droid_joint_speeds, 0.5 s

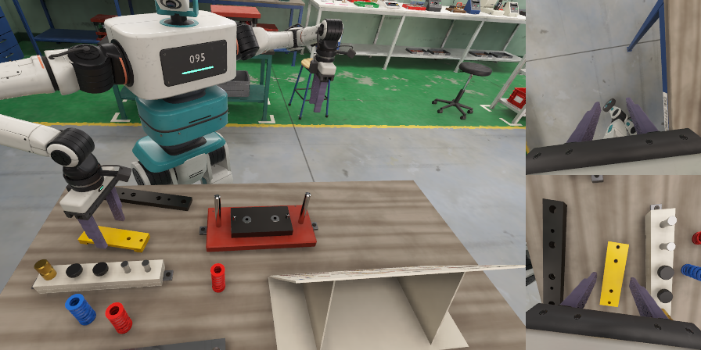R joints 69 95 -85 138 -100 78 3, 267 -363 47, 0 0 -100, 66 -75 0, 76. L joints 129 102 -109 131 -83 110 -95, 270 420 177, 0 0 -100, 81 -59 0, 60. Torso joints 391. Base. Camera 826 -398 643, -53 54 -66, 67 74 7

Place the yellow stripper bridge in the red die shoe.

[-0.12, -0.07, -0.10, -0.06, -0.17, -0.14, 0.05, 0.40, 0.00, 0.00, 0.00, 0.00, 0.00, 0.00, 0.00, 0.53, 0.000, 0.000, 0.000, 0.000]
